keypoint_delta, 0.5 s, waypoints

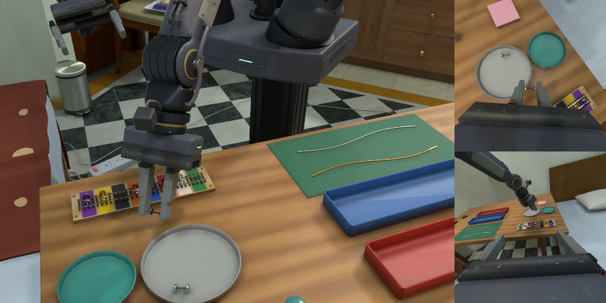R -274 333 852, 45 28 -85, -89 13 -43, 110. L -109 458 483, -14 88 -45, -95 0 31, 24. Camera 523, 0 59 81, 100 0 0

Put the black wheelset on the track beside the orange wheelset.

R500500500500500500500500500 L474502542462500559425500522
